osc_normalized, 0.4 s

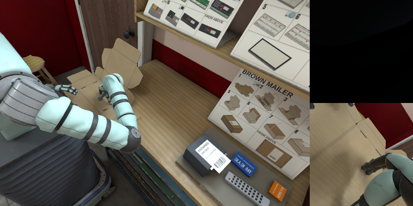R 356 -36 862, 7 3 -100, 5 100 3, 81, tips 13 -11 103, 18 89 104, 3 89 105. L 224 66 883, 55 -67 -50, -32 38 -87, 52, tips 14 -6 104, 18 -70 106, 3 -71 106. Base. Camera 46 -661 1536, 52 45 -72, 71 -70 7

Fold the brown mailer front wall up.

[-0.001, 0.002, 0.001, 0.000, 0.000, 0.000, -1.00, 0.000, 0.000, 0.000, 0.000, 0.000, 0.000, 0.000, 0.000, 0.000, 0.148, 0.002, 0.237, 0.012, 0.008, 0.021, -0.01, -0.001, -0.009, 0.002, 0.000, 0.000, 0.000, 0.000, 0.000, 0.000, 0.000, 0.000, 0.000]
